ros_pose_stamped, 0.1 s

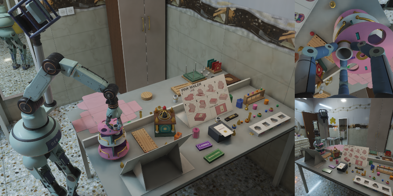R 536 78 240, 1 -1 -100, -91 41 -1, 31, tips 0 -23 147, 21 12 147, -20 11 147. Base. Camera 1193 -986 1271, -32 77 -56, 93 36 -4
pose: {position: {x: 0.5365, y: 0.0779, z: 0.2398}, orientation: {x: 0.542, y: -0.840, z: 0.007, w: 0.000}}
gripper: {position: 0.0312}
thumb: {thumb_x: 0.0000, thumb_y: -0.0233, thumb_z: 0.1466}
index: {index_x: 0.0214, index_y: 0.0118, index_z: 0.1466}
middle: {middle_x: -0.0204, middle_y: 0.0110, middle_z: 0.1465}
base: {forward: 0.0000, left: 0.0000, turn_left: 0.000}

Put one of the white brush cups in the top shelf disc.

pose: {position: {x: 0.5365, y: 0.0779, z: 0.2394}, orientation: {x: 0.542, y: -0.840, z: 0.007, w: 0.000}}
gripper: {position: 0.0371}
thumb: {thumb_x: 0.0000, thumb_y: -0.0269, thumb_z: 0.1465}
index: {index_x: 0.0244, index_y: 0.0143, index_z: 0.1466}
middle: {middle_x: -0.0239, middle_y: 0.0125, middle_z: 0.1465}
